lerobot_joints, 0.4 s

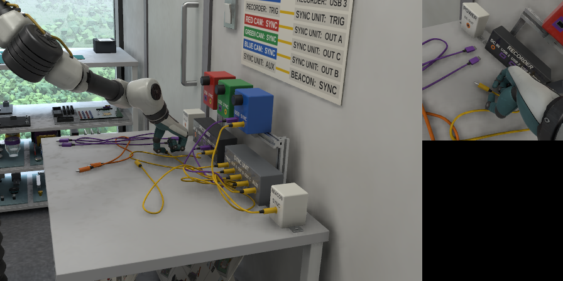R joints -18 52 81 40 -34 39, 336 -581 4, 2 16 -99, 83 -56 -7, 6, tips 18 32 106, 18 63 108, 7 44 74, -10 40 66, -21 39 59. Torso joints 440. Base. Camera -856 -1208 494, 88 36 -31, 39 -92 3
{"j1.pos": -18.4, "j2.pos": 51.8, "j3.pos": 81.1, "j4.pos": 39.9, "j5.pos": -34.0, "j6.pos": 39.3, "grip.pos": 7, "thumb_x.pos": 17.7, "thumb_y.pos": 31.8, "thumb_z.pos": 105.9, "index_x.pos": 17.8, "index_y.pos": 62.6, "index_z.pos": 108.0, "middle_x.pos": 6.7, "middle_y.pos": 43.7, "middle_z.pos": 73.7, "ring_x.pos": -9.9, "ring_y.pos": 40.1, "ring_z.pos": 66.3, "little_x.pos": -21.0, "little_y.pos": 39.3, "little_z.pos": 59.5, "t1.pos": 439.7, "forward.pos": 0.0, "left.pos": 0.0, "turn_left.pos": 0.0}

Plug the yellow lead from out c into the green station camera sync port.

{"j1.pos": -16.4, "j2.pos": 49.6, "j3.pos": 78.7, "j4.pos": 39.6, "j5.pos": -33.8, "j6.pos": 36.7, "grip.pos": 7, "thumb_x.pos": 17.7, "thumb_y.pos": 31.7, "thumb_z.pos": 105.9, "index_x.pos": 17.7, "index_y.pos": 62.4, "index_z.pos": 107.9, "middle_x.pos": 6.6, "middle_y.pos": 43.5, "middle_z.pos": 73.0, "ring_x.pos": -9.9, "ring_y.pos": 40.1, "ring_z.pos": 66.3, "little_x.pos": -20.8, "little_y.pos": 39.3, "little_z.pos": 59.5, "t1.pos": 439.7, "forward.pos": 0.2, "left.pos": -0.2, "turn_left.pos": 0.0}
